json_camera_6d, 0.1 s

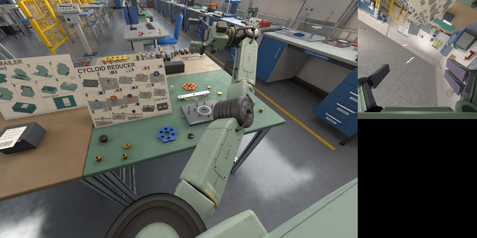R 39 -338 500, -100 -1 -9, 1 96 -28, 120. Base. Camera 522, 0 -69 -72
{"arm": {"position": [0.039, -0.338, 0.500], "rotation": [-0.092, 0.285, 0.954, 0.015, 0.959, -0.285], "gripper": 0.120}, "base": [0.000, 0.000, 0.000]}

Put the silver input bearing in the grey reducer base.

{"arm": {"position": [0.036, -0.317, 0.544], "rotation": [0.284, 0.190, 0.940, 0.118, 0.966, -0.231], "gripper": 0.120}, "base": [0.000, 0.000, 0.000]}
